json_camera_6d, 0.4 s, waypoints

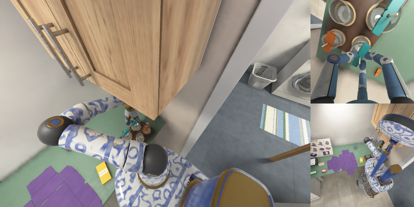R -150 122 823, 1 63 77, -83 -43 36, 18, tips 0 -22 147, 12 8 146, -12 8 145. Base. Head -54 50. Camera 1593, 0 -64 -77
{"arm": {"position": [-0.150, 0.122, 0.823], "rotation": [-0.562, 0.645, -0.518, -0.827, -0.427, 0.365], "gripper": 0.018, "thumb": [0.000, -0.022, 0.147], "index": [0.012, 0.008, 0.146], "middle": [-0.012, 0.008, 0.145]}, "base": [0.000, 0.000, 0.000], "head": [-0.942, 0.872]}

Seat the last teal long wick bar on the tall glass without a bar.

{"arm": {"position": [-0.150, 0.122, 0.822], "rotation": [-0.562, 0.645, -0.518, -0.827, -0.428, 0.365], "gripper": 0.017, "thumb": [0.000, -0.022, 0.147], "index": [0.012, 0.009, 0.146], "middle": [-0.013, 0.008, 0.145]}, "base": [0.000, 0.000, 0.000], "head": [-0.942, 0.872]}
